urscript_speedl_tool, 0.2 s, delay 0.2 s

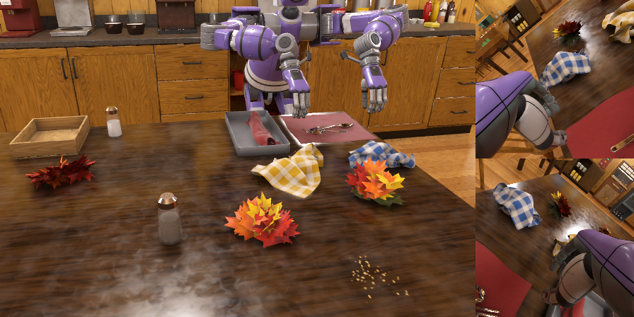R 203 400 1169, 0 100 -1, 24 -1 -97, 30, tips 15 24 125, 21 70 125, 4 70 126, -13 70 122. L 447 400 1217, 0 100 -1, -14 1 99, 31, tips 15 -24 124, 21 -70 125, 4 -70 125, -13 -71 122. Base. Camera 1258, 0 44 90, 100 0 0

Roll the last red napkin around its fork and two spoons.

speedl(in_tool([0.000, 0.000, 0.000, 0.00, 0.00, 0.00]), a=5) # right
rq_move(173) # right
set_thumb([0.000, 0.000, 0.000]) # right
set_index([0.000, 0.000, 0.000]) # right
set_middle([0.000, 0.000, 0.000]) # right
set_ring([0.000, 0.000, 0.000]) # right
speedl(in_tool([0.000, 0.000, 0.000, 0.00, 0.00, 0.00]), a=5) # left
rq_move(172) # left
set_thumb([0.000, 0.000, 0.000]) # left
set_index([0.000, 0.000, 0.000]) # left
set_middle([0.000, 0.000, 0.000]) # left
set_ring([0.000, 0.000, 0.000]) # left
set_base([0.003, 0.022, -0.02])
